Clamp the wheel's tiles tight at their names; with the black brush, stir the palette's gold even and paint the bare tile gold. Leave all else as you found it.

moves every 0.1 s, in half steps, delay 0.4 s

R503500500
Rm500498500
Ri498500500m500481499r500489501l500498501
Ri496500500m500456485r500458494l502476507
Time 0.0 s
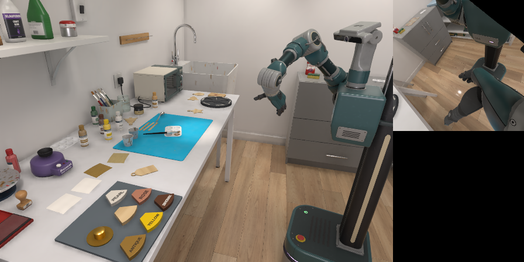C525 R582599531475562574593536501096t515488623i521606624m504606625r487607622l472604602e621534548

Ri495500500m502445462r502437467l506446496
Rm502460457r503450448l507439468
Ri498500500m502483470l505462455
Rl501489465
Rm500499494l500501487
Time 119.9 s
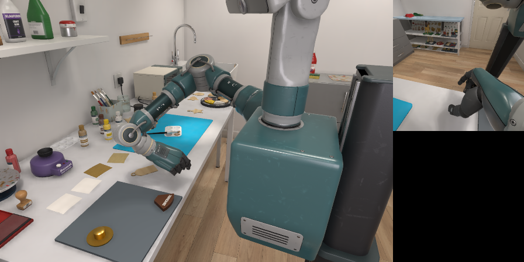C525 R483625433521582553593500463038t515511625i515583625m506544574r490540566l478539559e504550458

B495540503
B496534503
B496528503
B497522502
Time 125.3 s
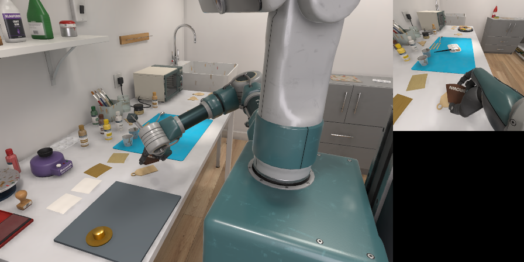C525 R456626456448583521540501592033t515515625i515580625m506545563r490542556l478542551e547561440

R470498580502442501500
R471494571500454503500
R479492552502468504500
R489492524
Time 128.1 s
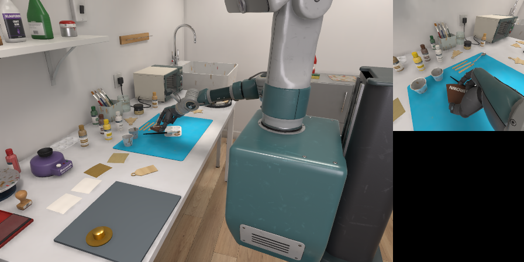C525 R461626527446582482469500595033t515515624i514580625m506545563r490543556l478542551e569564481

B506450495
B506449496
B506448496
B507447495
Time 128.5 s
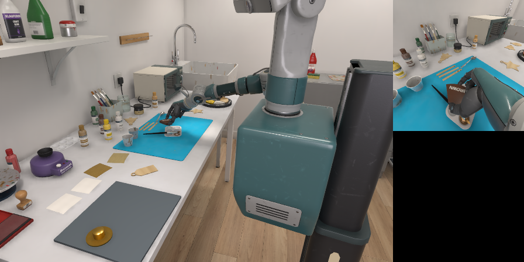C525 R469626547446582483470500595033t515515624i514580625m506545563r490543556l478542551e577564500

B507446495
B507446495
B506446495
B506446495
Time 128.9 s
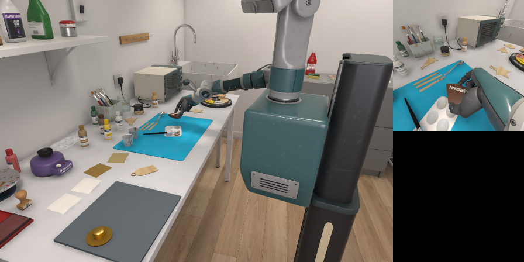C525 R477626567445582483471500596033t515515624i514580625m506545563r490543556l478542551e583564515

B506446496
B506446496
B507446495
B507447495
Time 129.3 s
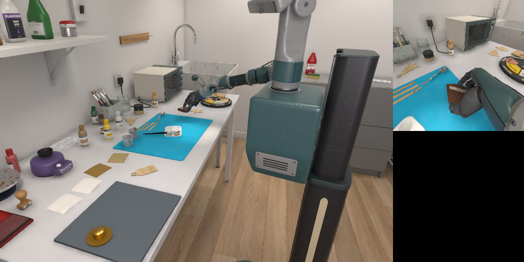C525 R489626593445582484473500596033t515515624i514580625m506545563r490543556l478542551e595564542

B506448495
B506449496
B506450496
Rt500510499i502489499 B506452496
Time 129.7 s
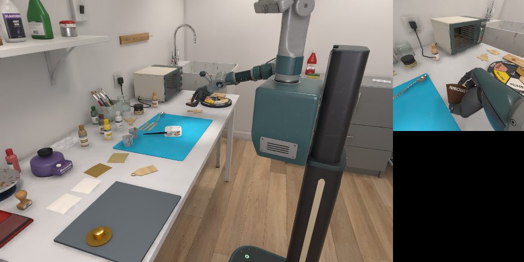C525 R499626616445582485474500597033t515515624i514580625m506545563r490543556l478542551e605564563

B505453496
B505455496
B505456496
B505458496
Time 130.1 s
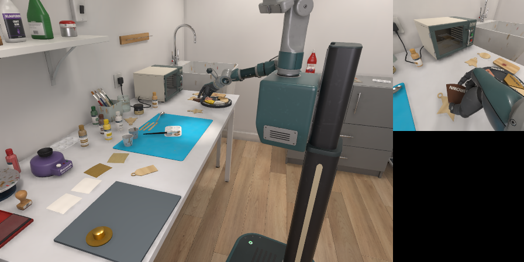C525 R509626637445582485475500597033t515515624i515580625m506545563r490543556l478542551e614564583

B505460496
B505462496
B504464497
B504467497
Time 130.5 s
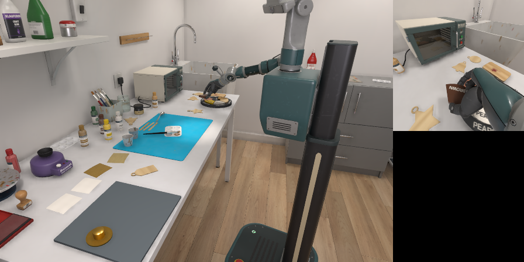C525 R518626655444582486476500597033t515515624i515580625m506545563r490543556l478542551e622564600

B504470498
B504472498
B503474498
B502477498
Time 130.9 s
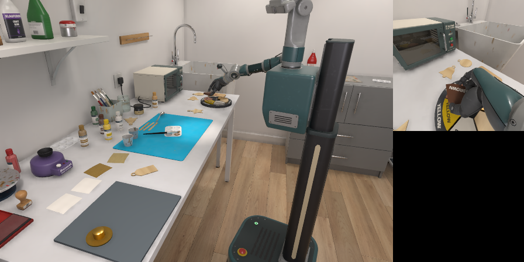C525 R525626670444582487477500597033t515515624i515580625m506545563r490543556l478542551e629564614

B502480498
B502483498
B502486498
Rt501510499 B502490499
